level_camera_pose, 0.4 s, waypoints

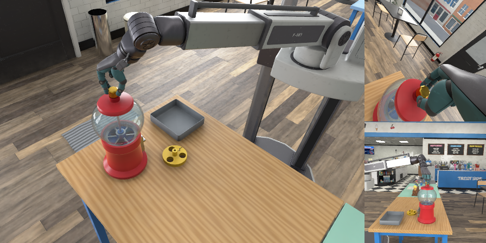R -191 485 648, 1 100 -1, -92 1 40, 22, tips 17 30 121, 24 67 123, 7 68 123, -8 28 67, -17 30 58. Base. Camera 835, 2 68 73, 100 -3 0
R452621412501600499408501540022t500500500i500500500m500500500r500500500l500500500 B500500500

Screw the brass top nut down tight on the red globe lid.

R452621412500600500458500591008l500501499
